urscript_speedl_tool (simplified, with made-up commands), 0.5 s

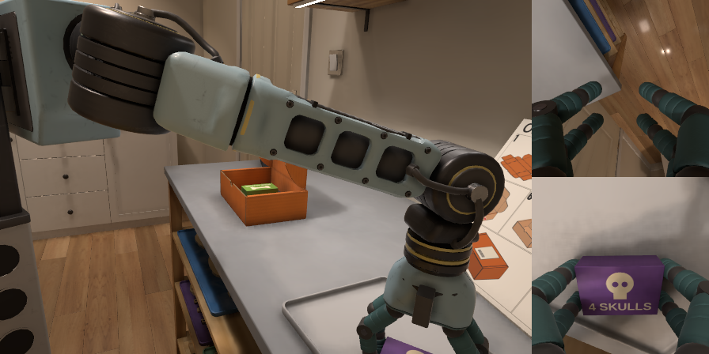R 176 313 325, 0 100 0, 85 0 -52, 69, tips 18 -43 131, 19 42 131, -19 42 131, -19 -43 131. L -376 163 1160, 9 99 10, -99 8 13, 34, tips 18 25 131, 19 -25 131, -19 -26 131, -19 25 131. Base. Camera 335, 1 28 96, 100 -3 0

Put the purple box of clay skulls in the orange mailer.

right: speedl(in_tool([0.021, -0.023, -0.146, 0.00, 0.00, 0.00]), a=5)
right: rq_move(131)
right: set_thumb([0.000, 0.000, 0.000])
right: set_index([0.000, 0.000, 0.000])
right: set_middle([0.000, 0.000, 0.000])
right: set_ring([0.000, 0.000, 0.000])
left: speedl(in_tool([0.000, 0.000, 0.000, 0.00, 0.00, 0.00]), a=5)
left: rq_move(176)
left: set_thumb([0.000, 0.000, 0.000])
left: set_index([0.000, 0.000, 0.000])
left: set_middle([0.000, 0.000, 0.000])
left: set_ring([0.000, 0.000, 0.000])
set_base([0.000, 0.000, 0.000])
